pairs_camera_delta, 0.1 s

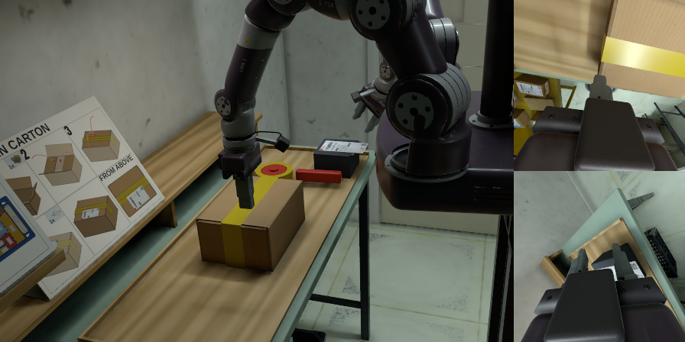R 324 -150 1725, -23 58 78, 57 73 -37, 47. L -22 66 1205, 9 91 40, 37 -40 84, 0. Base. Camera 740, -9 -91 -41

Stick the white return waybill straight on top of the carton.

R: position x=+13 y=+11 z=-25 rotation rx=+2.2 ry=-13.9 rz=-0.8 | L: position x=+0 y=-1 z=+2 rotation rx=+0.6 ry=-0.1 rz=-0.1 | base forward=+0 left=+0 turn_left=+0.0
